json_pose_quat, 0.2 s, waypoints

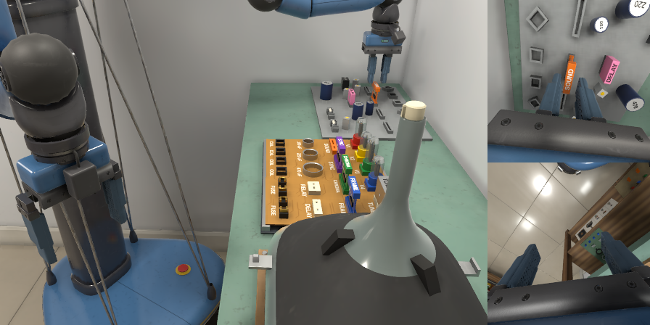R 357 -301 862, 0 0 -100, 14 99 0, 94. L 474 592 833, 0 0 -100, -87 -49 -1, 25. Base. Camera 782 -547 1221, -48 72 -51, 84 55 -2
{"right": {"position": [0.357, -0.301, 0.862], "rotation": [0.000, -0.072, -0.997, -0.002], "gripper": 0.094}, "left": {"position": [0.474, 0.592, 0.833], "rotation": [0.003, -0.864, 0.503, 0.000], "gripper": 0.025}, "base": [0.000, 0.000, 0.000]}

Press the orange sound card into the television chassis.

{"left": {"position": [0.474, 0.591, 0.833], "rotation": [0.004, -0.864, 0.503, 0.000]}}
